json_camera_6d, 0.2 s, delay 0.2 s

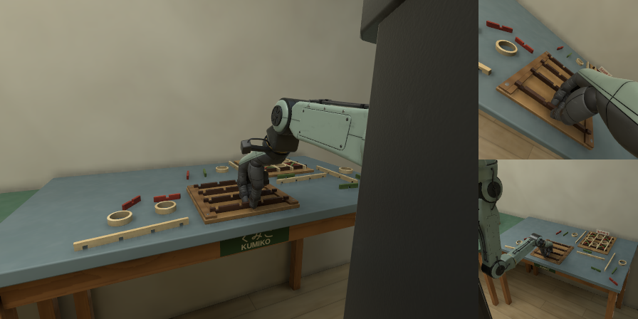R 32 107 637, -4 96 27, -40 -26 88, 5, tips 20 45 149, 30 69 150, 8 68 149, -13 50 71. Base. Camera 278, 0 -98 -22
{"arm": {"position": [0.032, 0.107, 0.637], "rotation": [-0.916, 0.075, -0.393, -0.399, -0.258, 0.880], "gripper": 0.005, "thumb": [0.020, 0.045, 0.149], "index": [0.030, 0.069, 0.150], "middle": [0.008, 0.068, 0.149], "ring": [-0.013, 0.050, 0.071]}, "base": [0.000, 0.000, 0.000]}

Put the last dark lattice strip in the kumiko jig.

{"arm": {"position": [0.033, 0.107, 0.637], "rotation": [-0.916, 0.076, -0.393, -0.399, -0.256, 0.881], "gripper": 0.008, "thumb": [0.020, 0.043, 0.149], "index": [0.030, 0.071, 0.150], "middle": [0.008, 0.070, 0.150], "ring": [-0.013, 0.050, 0.071]}, "base": [0.000, 0.000, 0.000]}
